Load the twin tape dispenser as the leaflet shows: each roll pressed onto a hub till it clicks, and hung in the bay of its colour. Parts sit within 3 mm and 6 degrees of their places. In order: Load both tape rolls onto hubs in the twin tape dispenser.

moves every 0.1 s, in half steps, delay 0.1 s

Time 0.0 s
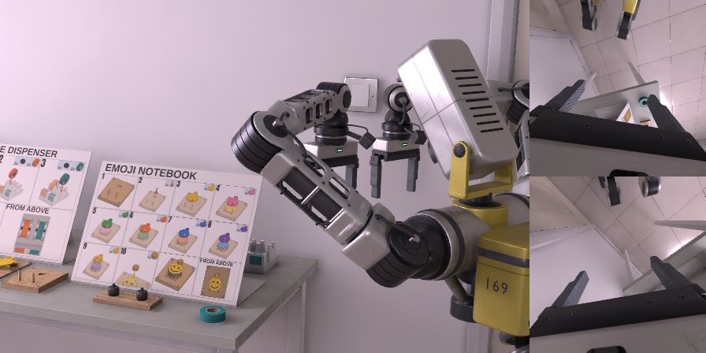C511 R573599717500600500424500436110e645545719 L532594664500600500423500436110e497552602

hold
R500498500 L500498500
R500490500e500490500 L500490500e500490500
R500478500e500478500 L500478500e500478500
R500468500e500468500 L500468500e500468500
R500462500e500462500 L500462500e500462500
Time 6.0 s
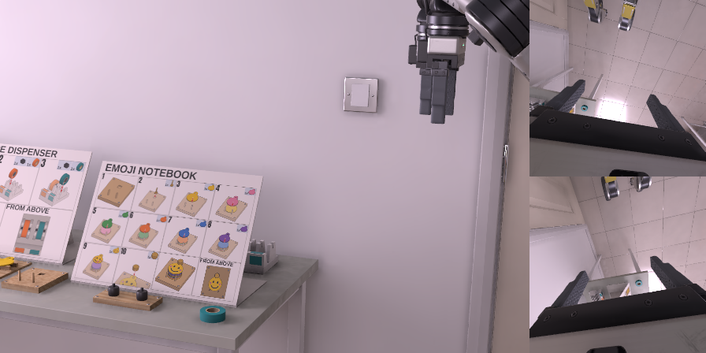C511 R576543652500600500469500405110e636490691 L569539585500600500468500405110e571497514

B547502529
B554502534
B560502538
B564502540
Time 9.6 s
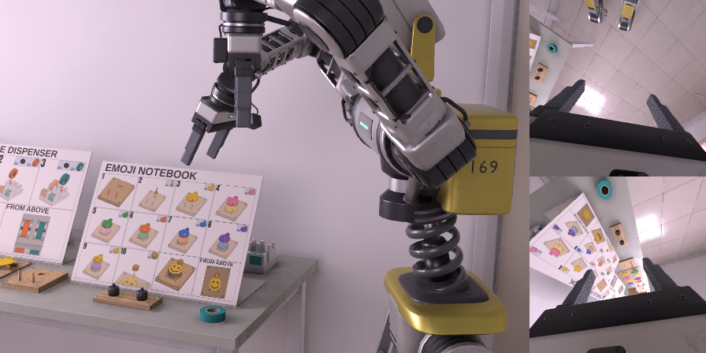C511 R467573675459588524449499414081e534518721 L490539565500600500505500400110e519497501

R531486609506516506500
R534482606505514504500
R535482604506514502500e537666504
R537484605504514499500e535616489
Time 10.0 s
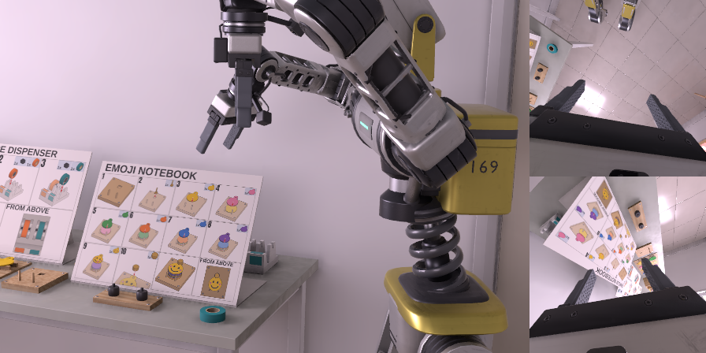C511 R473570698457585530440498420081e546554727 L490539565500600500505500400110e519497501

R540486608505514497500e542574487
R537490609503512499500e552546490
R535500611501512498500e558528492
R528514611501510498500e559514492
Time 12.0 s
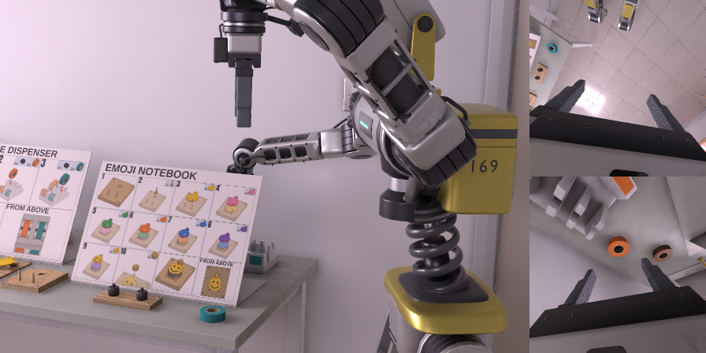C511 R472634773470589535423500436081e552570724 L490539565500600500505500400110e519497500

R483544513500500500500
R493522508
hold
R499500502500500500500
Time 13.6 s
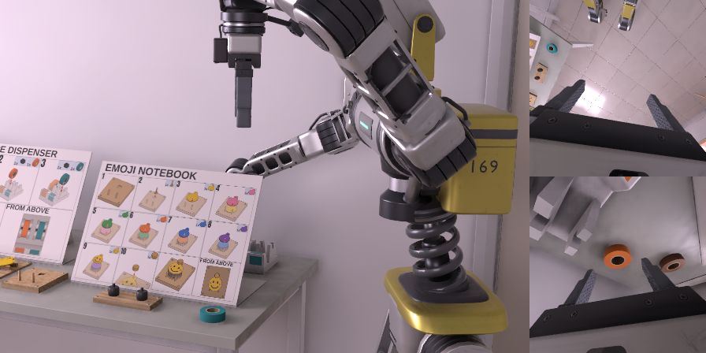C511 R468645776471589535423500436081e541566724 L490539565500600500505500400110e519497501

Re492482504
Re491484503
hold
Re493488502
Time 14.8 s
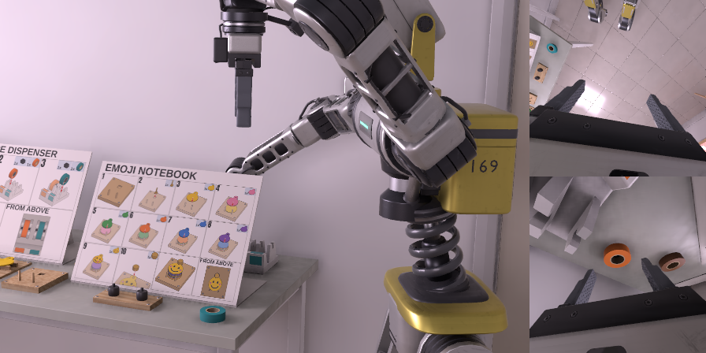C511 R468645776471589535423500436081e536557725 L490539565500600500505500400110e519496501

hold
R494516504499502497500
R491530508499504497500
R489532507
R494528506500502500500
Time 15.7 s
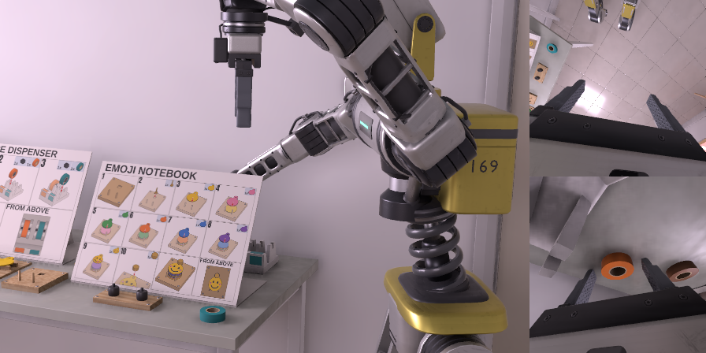C511 R466654778473590534421500438081e529566721 L490539565500600500505500400110e519497500

hold
R500500500500500500460
R500500500500500500460
R500500500500500500460
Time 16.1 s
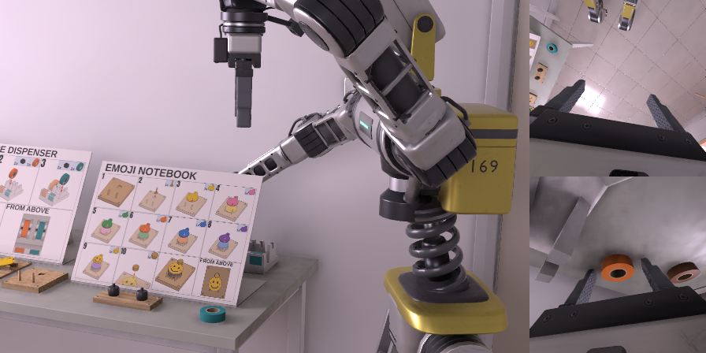C511 R466655778473590534422500438066e529567720 L490539565500600500505500400110e519497500

R500500500500500500490
R500500500500500500490
R500500500500500500490
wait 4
R500480500
R500458500499502497500
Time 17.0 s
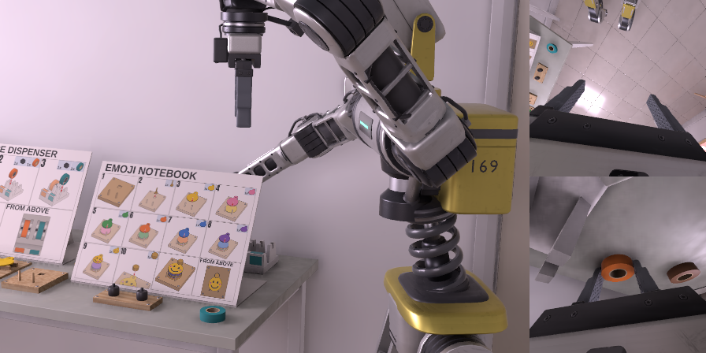C511 R466653778473590534422500438052e529565721 L490539565500600500505500400110e519497500

R506444496490510492500
R513436487483516488500
R517420480483518488500
R521408475485518489500
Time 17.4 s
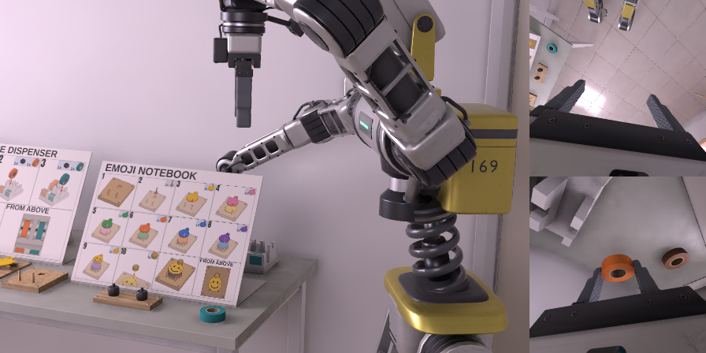C511 R468641776481594529417500445052e532559724 L490539565500600500505500400110e519497500

R524402472486516491500
R525402468487514494500
R527404465489514494500
R526406460489514494500
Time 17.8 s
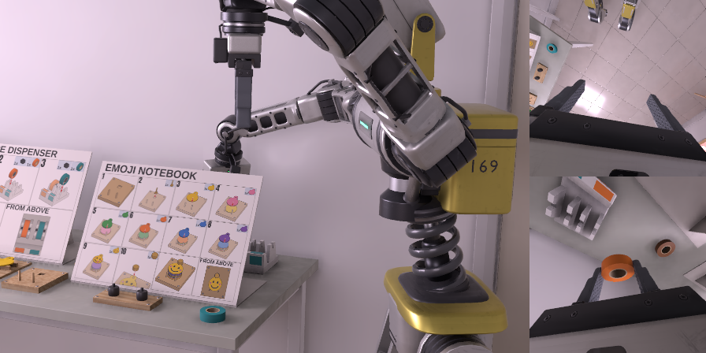C511 R473620770489597522411500455052e540548727 L490539565500600500505500400110e519497501

R525408456489512496500
R524408453491512497500
R523410449492514497500
R523414444492514497500
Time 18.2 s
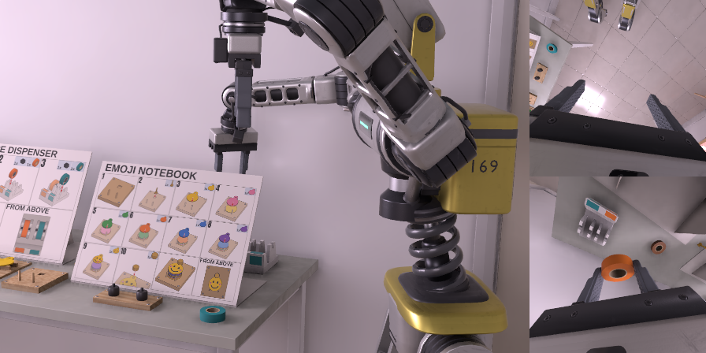C511 R479597758494599516406500465052e551539728 L490539565500600500505500400110e519497501

R521418437494514498500
R519422430494516498500e519496500
R518432422496518499500
R513446411496518499500
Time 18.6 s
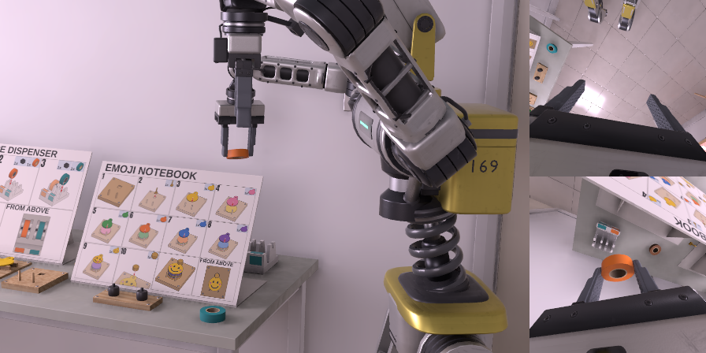C511 R483582746496599513403500475052e556537728 L490539565500600500505500400110e519497501

R505464403499518497500
R496484398501520498500
R487510399502520501500
R477530404504518501500
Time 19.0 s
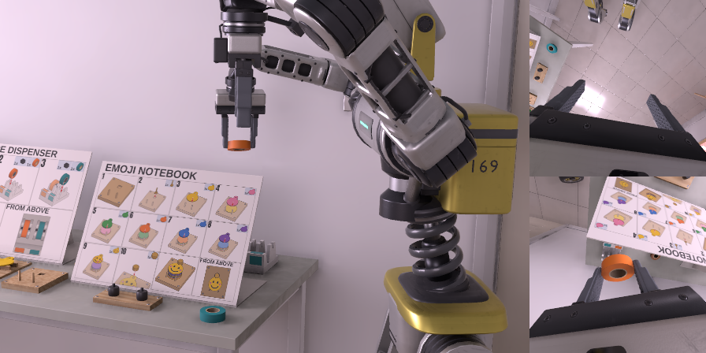C511 R484576722499599515400500491052e553538728 L490539565500600500505500400110e519496501

R468546411506516500500
R463558420506516500500
R460566432506514500500
R455570439508514501500
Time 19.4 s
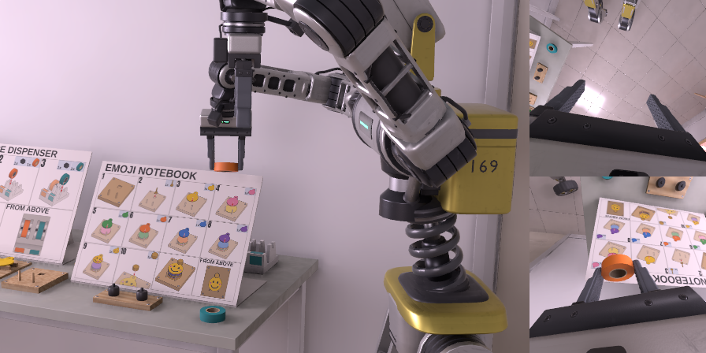C511 R477586707501598520400500502052e542543728 L490539565500600500505500400110e519496501

R451574446508512501500
R449576451509512499500
R445574456511512499500e426544463
R444574460511510499500
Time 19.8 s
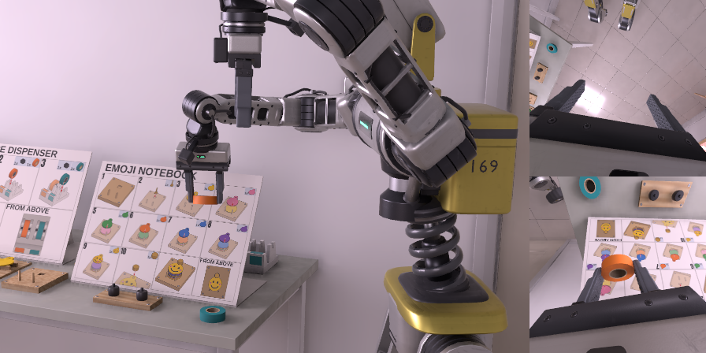C511 R466603695504596526401501512052e525554722 L490539565500600500505500400110e519496501

R439574467511510499500
R436574470511510499500
R430572475511510499500
R429570480511510499500
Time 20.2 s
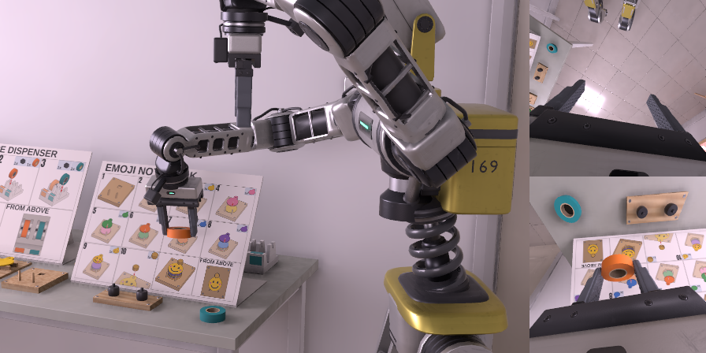C511 R450621688509594534402501522052e506566708 L490539565500600500505500400110e519497501

R429562485511508499500
R434554489511506499500
R448540493508506501500
R463524498506504500500
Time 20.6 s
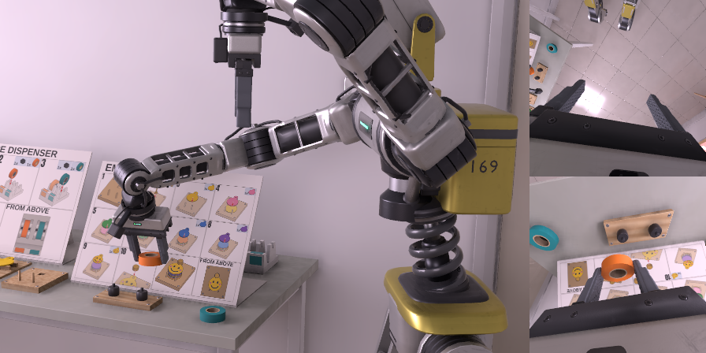C511 R438632685513591540404501527052e497570695 L490539565500600500505500400110e519497501

R480510502
hold
hold
R500500500
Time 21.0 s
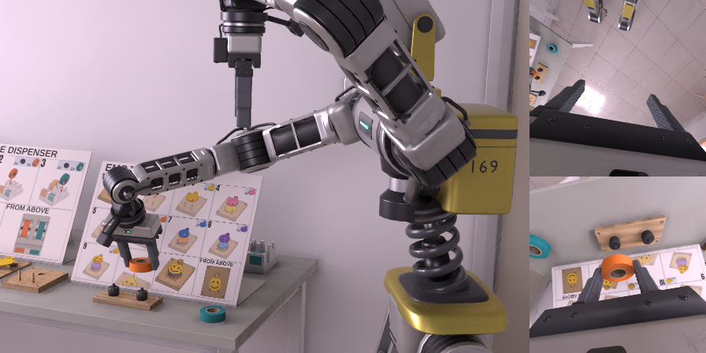C511 R434634685513590542404500528052e493571689 L490539565500600500505500400110e519497501

R500504500
R498522499
R498540499
R501544498
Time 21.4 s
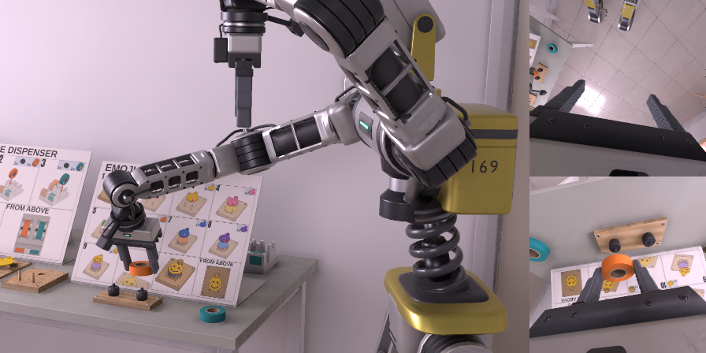C511 R434638685513590542404501528052e493572688 L490539565500600500505500400110e519497501

R500538500
R500534500499500502500
R500530500
R500530500
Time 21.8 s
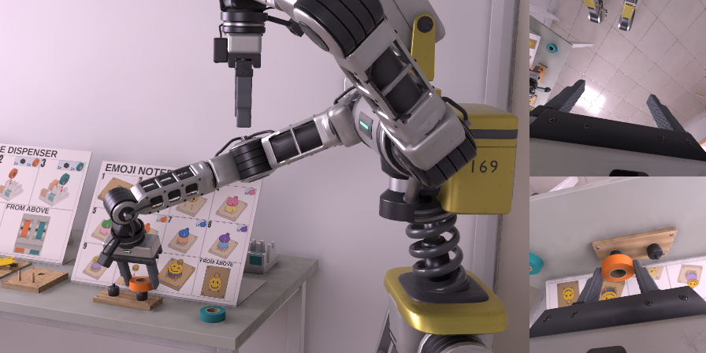C511 R434647685512590542404500529052e492575684 L490539565500600500505500400110e519497501

R501532498
R500532500
R498528499
R500522500
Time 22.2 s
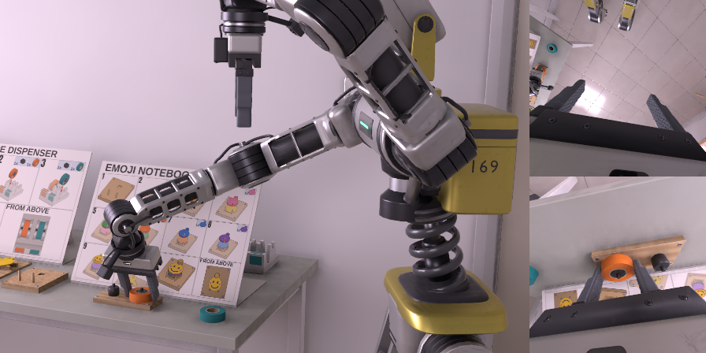C511 R434652685513590542404500529052e492577681 L490539565500600500505500400110e519497501

hold
hold
hold
R500498500
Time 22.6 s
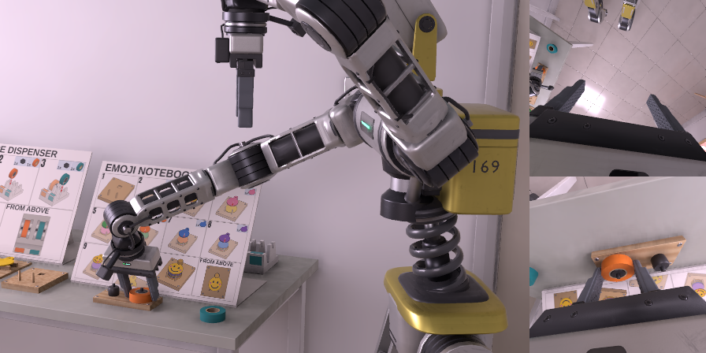C511 R434652685513590543404500529052e492577680 L490539565500600500505500400110e519497500

R500476500
R499456502496504501500
R502446501493508502500
R505448504485516506500
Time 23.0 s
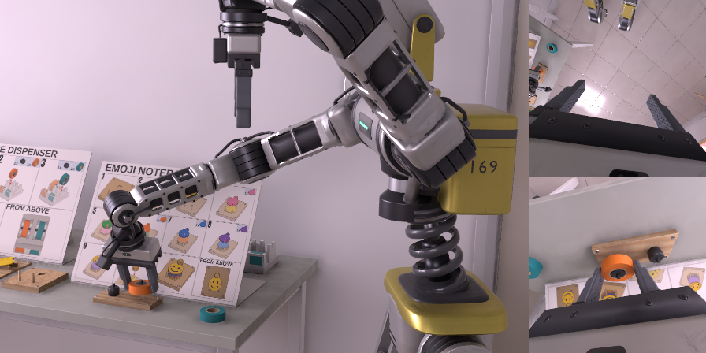C511 R434645685513591540405500530052e492575684 L490539565500600500505500400110e519497501

R508448509478524508500
R514436515476528509500
R521422520478528509500
R523412525477526511500
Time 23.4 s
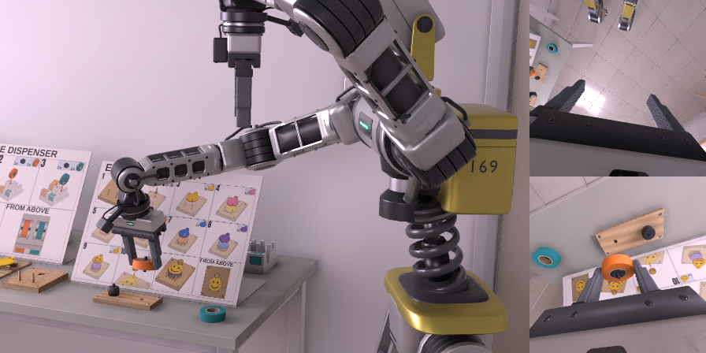C511 R436632687512596523411499547052e497571695 L490539565500600500505500400110e519497501

R527406528479526512500e547474562
R529404533479526512500
R530406535481524513500
R531408540483524513500
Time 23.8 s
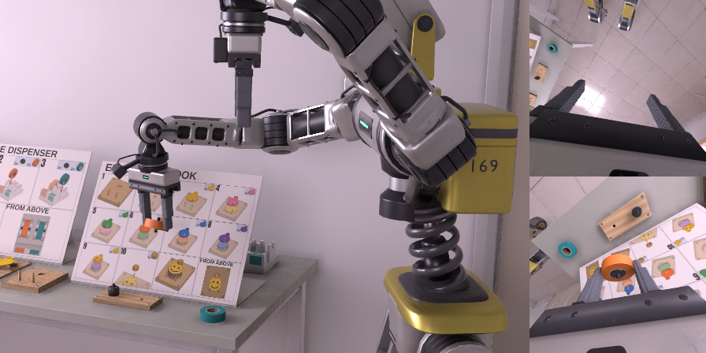C511 R442612694505600506422500563052e507564709 L490539565500600500505500400110e519496500

R532410542483524513500
R533412547482524515500
R536416550484524516500
R539420555484526518500
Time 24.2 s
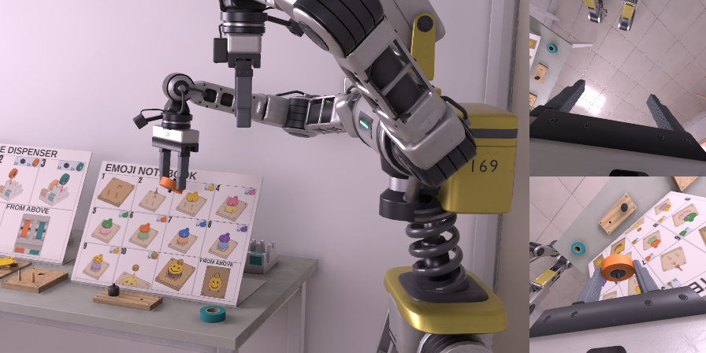C511 R451590705491599493437500577052e524554722 L490539565500600500505500400110e519496500

R540426558483526520500
R542434563485526520500
R543444567487526521500
R542458569488528523500
